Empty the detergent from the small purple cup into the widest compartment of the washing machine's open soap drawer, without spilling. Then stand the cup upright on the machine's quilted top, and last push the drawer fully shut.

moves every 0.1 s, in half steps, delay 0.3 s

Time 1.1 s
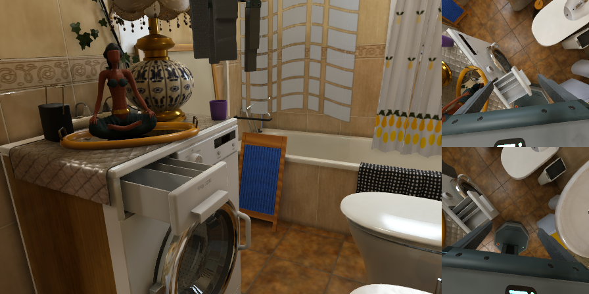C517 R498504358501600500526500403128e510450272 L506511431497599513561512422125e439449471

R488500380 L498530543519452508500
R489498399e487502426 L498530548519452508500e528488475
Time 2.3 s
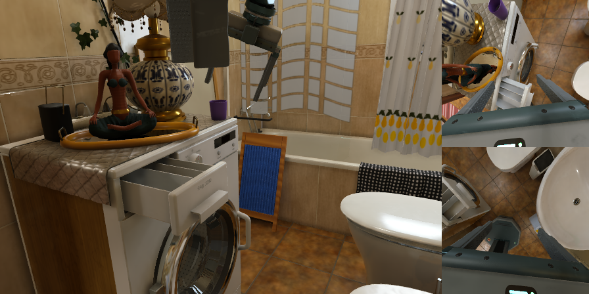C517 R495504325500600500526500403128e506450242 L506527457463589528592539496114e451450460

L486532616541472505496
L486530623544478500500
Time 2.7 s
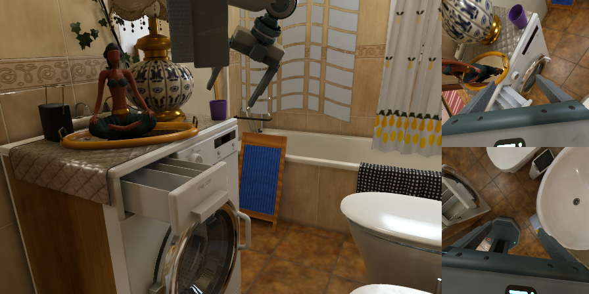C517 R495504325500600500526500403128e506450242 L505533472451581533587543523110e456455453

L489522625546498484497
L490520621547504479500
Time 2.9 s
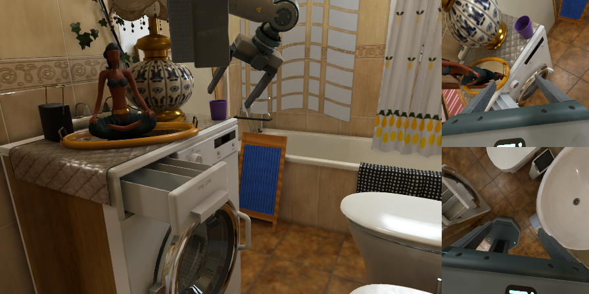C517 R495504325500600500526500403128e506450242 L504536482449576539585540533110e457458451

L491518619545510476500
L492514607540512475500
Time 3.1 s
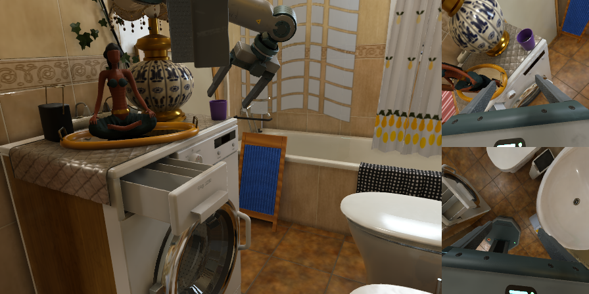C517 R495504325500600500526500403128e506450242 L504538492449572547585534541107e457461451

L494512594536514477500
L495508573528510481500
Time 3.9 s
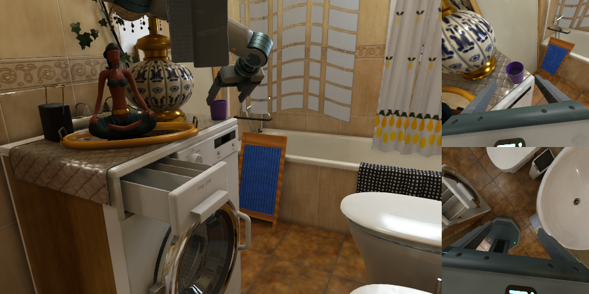C517 R495504325500600500526500403128e506450242 L502542519467559574592501540107e449462461

hold
hold
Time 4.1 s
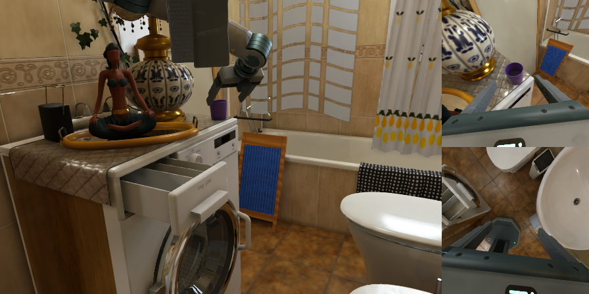C517 R495504325500600500526500403128e506450242 L502542520468559574592501540107e449462461

L495496496
R498498496 L494494495
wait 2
R497498498
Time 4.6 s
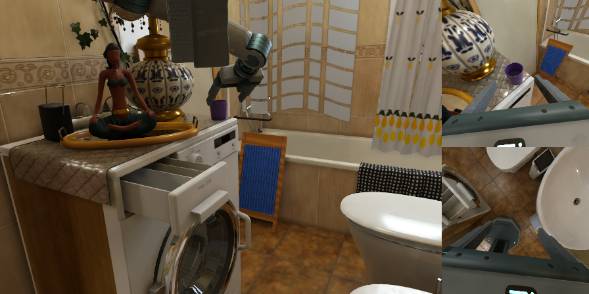C517 R495504325500600500526500403128e506450242 L502542520468559574592501540107e449462461

hold
hold
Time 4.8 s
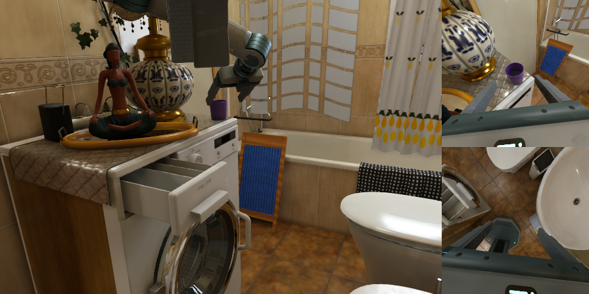C517 R495504325500600500526500403128e506450242 L502542520468559574592501540107e449461461

L494506508
L488516521
L476536544
L466552564
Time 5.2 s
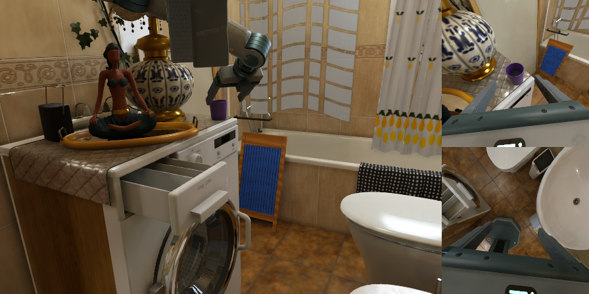C517 R495504325500600500526500403128e506450242 L502542520468559574592501540107e449461461

L463560572
L465554569
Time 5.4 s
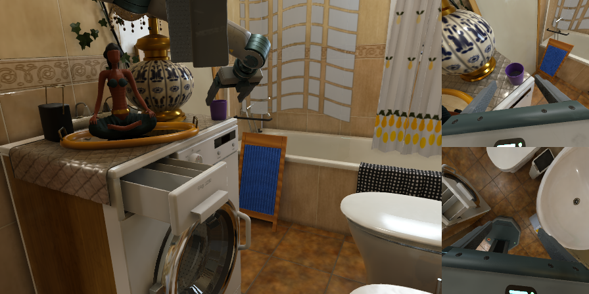C517 R495504325500600500526500403128e506450242 L501544522467559574592501540107e448463461

L474540550
L482524532
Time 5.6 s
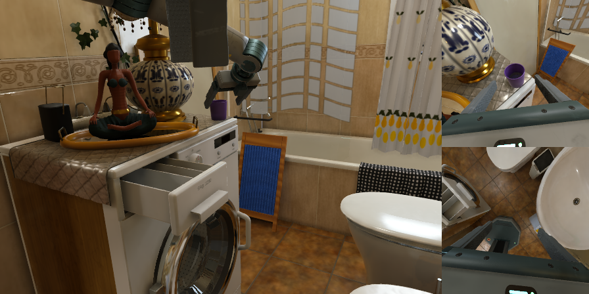C517 R495504325500600500526500403128e506450242 L499548527467559574592501540107e447468462

L491510516
hold
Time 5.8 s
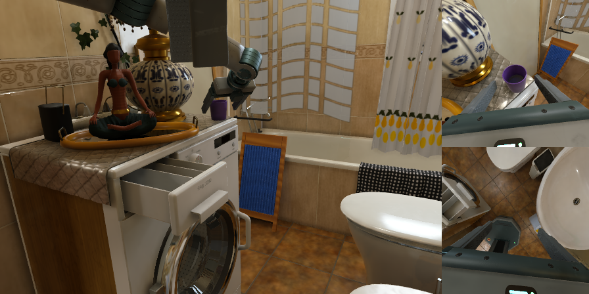C517 R495504325500600500526500403128e506450242 L497552532467559574592501540107e447470461

hold
L497496498501500498460
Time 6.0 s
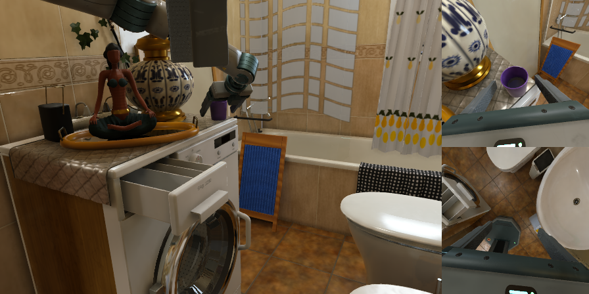C517 R495504325500600500526500403128e506450242 L495555535467559574592501540107e446473461

L497496498501500498460
L497496498500500500460
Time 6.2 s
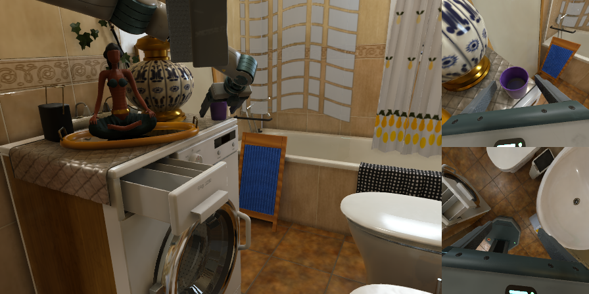C517 R495504325500600500526500403128e506450242 L495556536467559574592501540107e446474461

L497496498500500500476
hold
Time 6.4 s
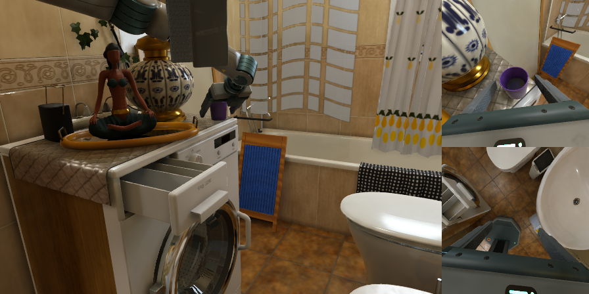C517 R495504325500600500526500403128e506450242 L495556536468559574592500540078e446473461

hold
hold
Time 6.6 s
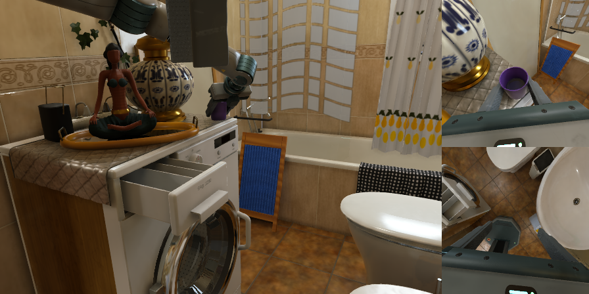C517 R495504325500600500526500403128e506450242 L495556536468559574592500540060e446473461

hold
L499488494
L504478488
L512466467
L520460441
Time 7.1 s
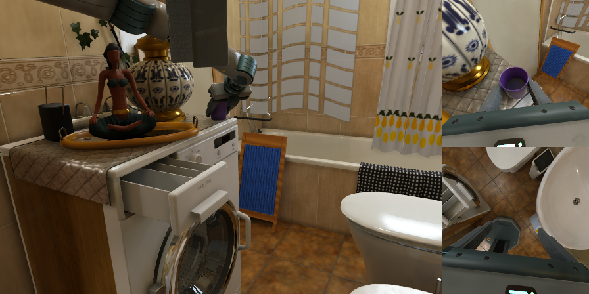C517 R495504325500600500526500403128e506450242 L495556536468559574592500540060e446473461

L532464407
L540470383
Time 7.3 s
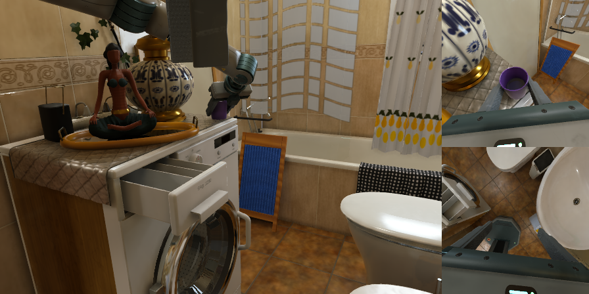C517 R495504325500600500526500403128e506450242 L496554535468559574592500540060e446471462

L543478366
L536482358
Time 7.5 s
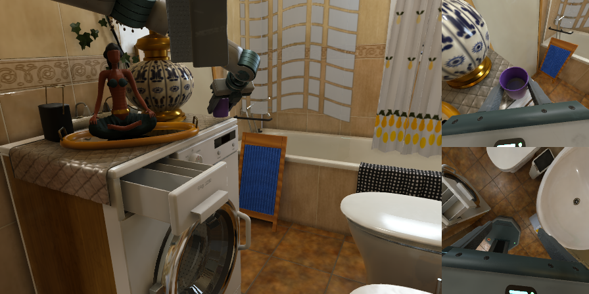C517 R495504325500600500526500403128e506450242 L498551529468559574592500540060e447468462

L513486359
L488490359
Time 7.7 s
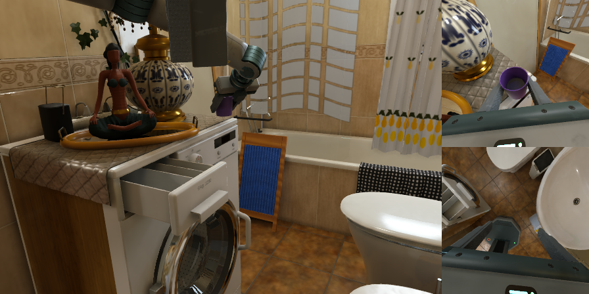C517 R495504325500600500526500403128e506450242 L502549518468559574592500539060e449466460

L466492359
L448496359
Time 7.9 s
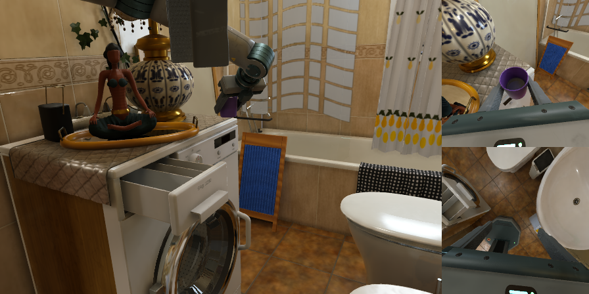C517 R495504325500600500526500403128e506450242 L504548507468559574592500539060e452464457

L440496361
L436496360e509490491
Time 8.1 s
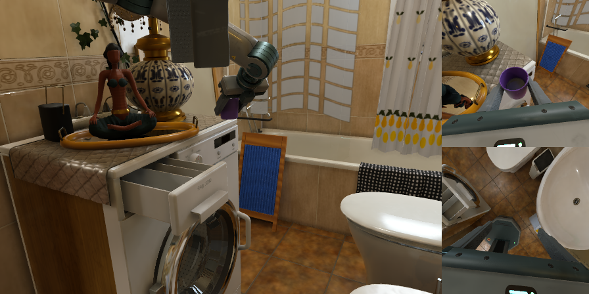C517 R495504325500600500526500403128e506450242 L502548496469559574592500539060e452462458

L436498360
L436498360
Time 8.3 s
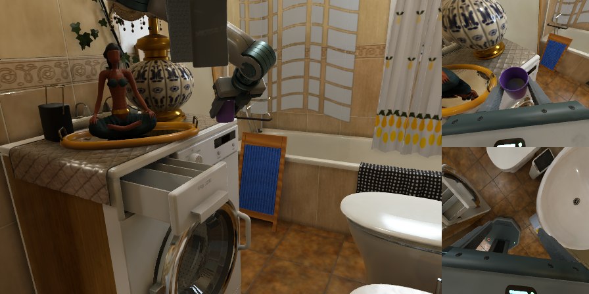C517 R495504325500600500526500403128e506450242 L498547485469559574592500539060e451461458

L436502360
L434508362e537500455
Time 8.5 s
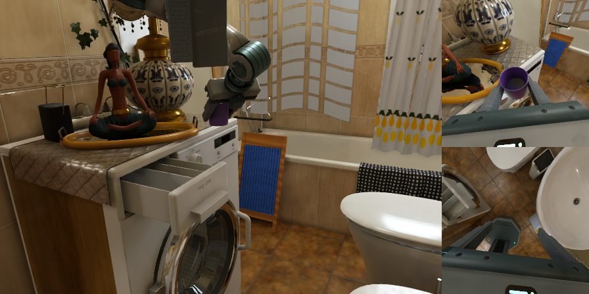C517 R495504325500600500526500403128e506450242 L493547474469559574592500539060e452460458

L438522364e543510444
L438534367e549512432
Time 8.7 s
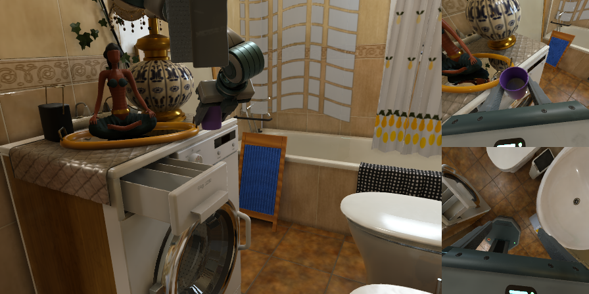C517 R495504325500600500526500403128e506450242 L490547465469559574592500539060e453460457

L441546374e549522425
L443552380e544534426
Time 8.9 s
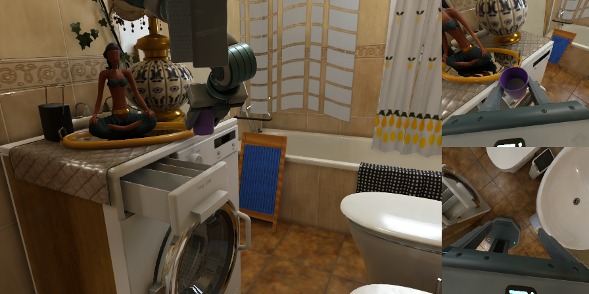C517 R495504325500600500526500403128e506450242 L483549452469559574592500539060e456460452

L453544405
L465532428
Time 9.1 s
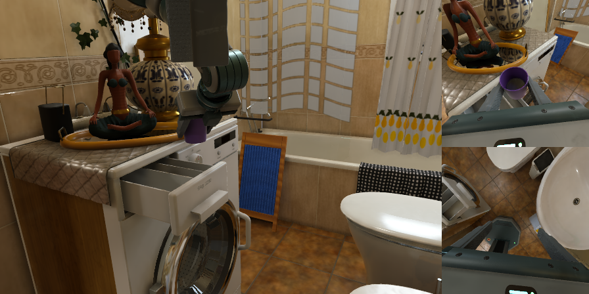C517 R495504325500600500526500403128e506450242 L479552441468559574592500539060e460461447

L479518460
L490508480
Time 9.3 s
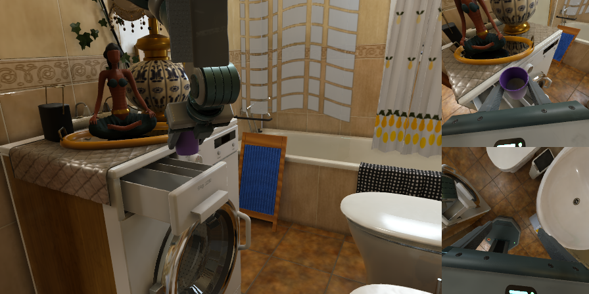C517 R495504325500600500526500403128e506450242 L475556433468559574592500539060e463464441

L495502494
hold
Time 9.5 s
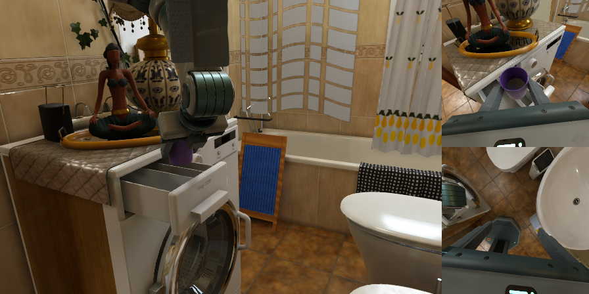C517 R495504325500600500526500403128e506450242 L473558428468559574592500540060e464467439

hold
hold
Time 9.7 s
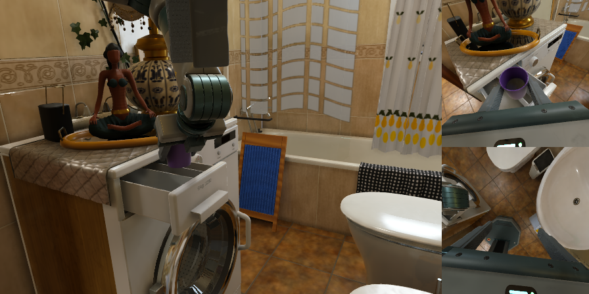C517 R495504325500600500526500403128e506450242 L472559428468559574592500540060e465467438

hold
hold
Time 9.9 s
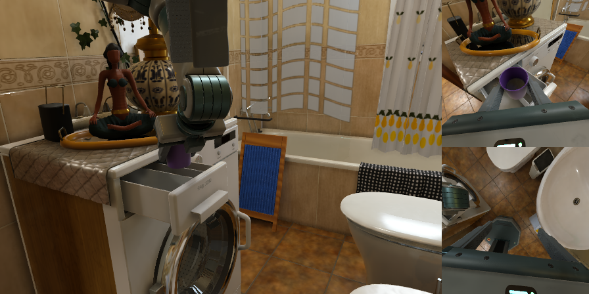C517 R495504325500600500526500403128e506450242 L472559428468559574592500540060e465467438

L498500503
hold
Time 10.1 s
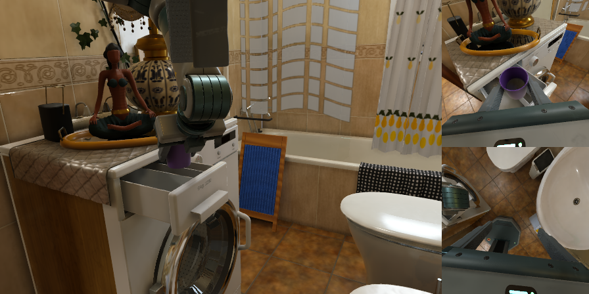C517 R495504325500600500526500403128e506450242 L472559427468559574592500540060e465467438

hold
hold
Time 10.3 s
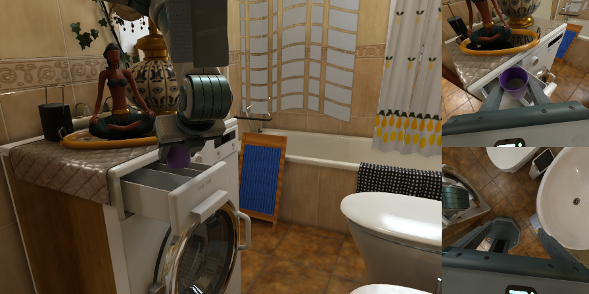C517 R495504325500600500526500403128e506450242 L472559428468559574592500540060e465467438

hold
L498498499502498497500
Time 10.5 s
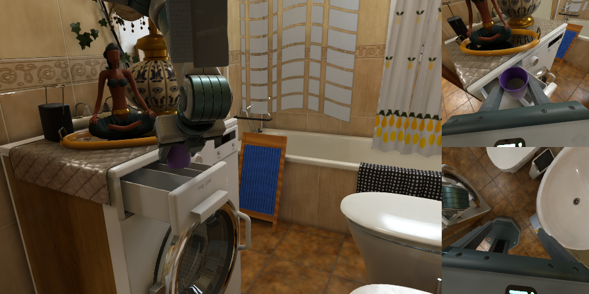C517 R495504325500600500526500403128e506450242 L472559428468559574592500540060e464467438

L499498502505496494500
L499498502507490487500
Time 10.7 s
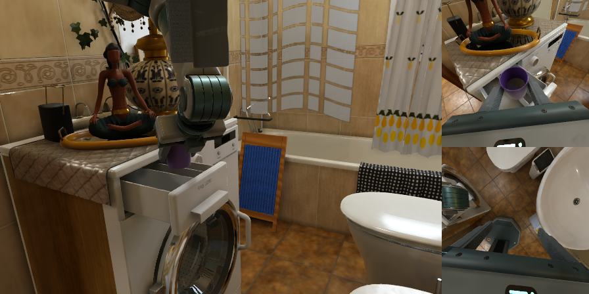C517 R495504325500600500526500403128e506450242 L472559428468559574592500540060e464467438

L500498503510484483500
L500498503513478475500
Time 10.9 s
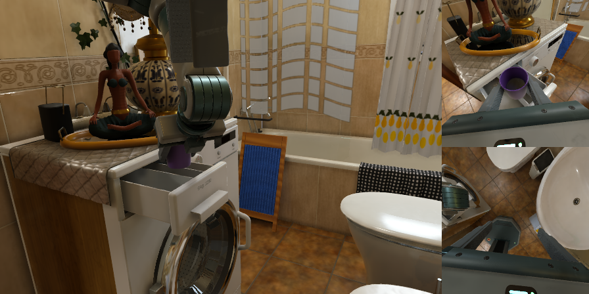C517 R495504325500600500526500403128e506450242 L472559428468559574591499541060e464467438

L501496506517472470500
L501496506520470465500
